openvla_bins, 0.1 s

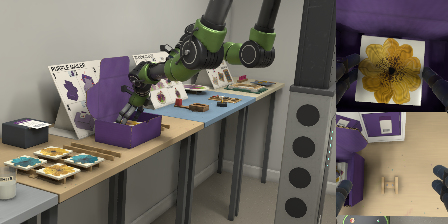R -24 -137 1938, -50 79 36, 37 -18 91, 116, tips 0 -67 146, 12 66 146, -12 66 146. L -156 42 1768, -42 83 36, 44 -16 88, 85, tips 0 50 145, 12 -52 147, -12 -52 147. Base. Camera 491, 6 -97 -21

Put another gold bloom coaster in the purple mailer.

128 128 128 128 128 128 234 128 128 128 128 128 128 128 128 128 128 131 129 128 128 128 141 128 128 128 128 128 128 128 128 128 128 128 128
